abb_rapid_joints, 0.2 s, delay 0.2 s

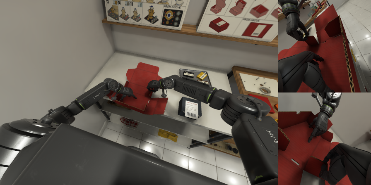R joints 71 15 -99 72 92 -30 -34, 542 68 844, 13 6 -99, 16 98 8, 0, tips 13 32 91, 16 43 93, 5 37 54, -8 33 49, -18 33 44. L joints 14 42 -29 96 -112 60 136, 462 211 790, 1 0 -100, -47 88 0, 63, tips 12 12 102, 16 -91 103, 6 -36 62, -8 -34 55, -18 -33 50. Torso joints 759. Base. Head 18 55. Camera 120 21 1418, 54 18 -82, 31 -95 0
T_ROB_R: MoveAbsJ [70.6,15.3,-99.1,71.8,92.1,-30.4,-33.6], vmax, fine, tool0;
T_ROB_R: g_MoveTo 0.0;
T_ROB_R: Set_thumb [13.2,31.6,90.9];
T_ROB_R: Set_index [15.9,42.7,92.6];
T_ROB_R: Set_middle [5.5,36.6,53.9];
T_ROB_R: Set_ring [-8.0,33.2,49.5];
T_ROB_R: Set_little [-17.8,32.8,44.4];
T_ROB_L: MoveAbsJ [14.3,42.2,-28.8,95.5,-111.9,59.6,135.8], vmax, fine, tool0;
T_ROB_L: g_MoveTo 63.1;
T_ROB_L: Set_thumb [12.1,12.3,101.8];
T_ROB_L: Set_index [16.2,-90.7,103.4];
T_ROB_L: Set_middle [5.7,-36.1,62.4];
T_ROB_L: Set_ring [-8.4,-33.7,55.4];
T_ROB_L: Set_little [-18.2,-32.9,50.1];
Set_torso [759.1];
Set_base [0.0,0.0,0.0];
Set_head [18.0,55.0];

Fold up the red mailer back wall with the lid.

T_ROB_R: MoveAbsJ [69.6,19.5,-103.7,86.6,59.7,-26.1,-3.1], vmax, fine, tool0;
T_ROB_R: g_MoveTo 0.4;
T_ROB_R: Set_thumb [16.8,45.2,83.2];
T_ROB_R: Set_index [19.2,29.4,82.6];
T_ROB_R: Set_middle [5.5,37.6,53.3];
T_ROB_R: Set_ring [-8.0,34.2,47.7];
T_ROB_R: Set_little [-17.7,33.8,43.6];
T_ROB_L: MoveAbsJ [14.2,41.6,-28.8,94.0,-111.5,58.8,134.6], vmax, fine, tool0;
T_ROB_L: g_MoveTo 48.1;
T_ROB_L: Set_thumb [11.9,3.7,103.7];
T_ROB_L: Set_index [13.9,-89.1,102.9];
T_ROB_L: Set_middle [5.7,-36.1,62.5];
T_ROB_L: Set_ring [-8.3,-33.6,55.2];
T_ROB_L: Set_little [-17.7,-32.9,49.3];
Set_torso [758.2];
Set_base [0.0,0.1,0.0];
